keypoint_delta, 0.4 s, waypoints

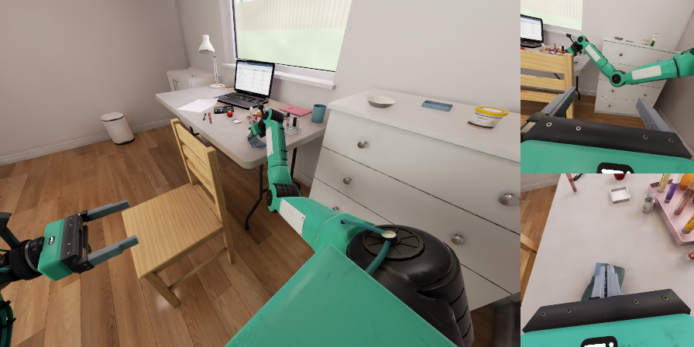R -44 420 876, -50 64 57, 75 0 66, 2. L -300 326 238, 79 8 61, 61 2 -79, 110. Camera 1178, 0 62 79, 100 0 0

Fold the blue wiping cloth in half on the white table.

R500499501497502495504502501 L500500500501500501501500501
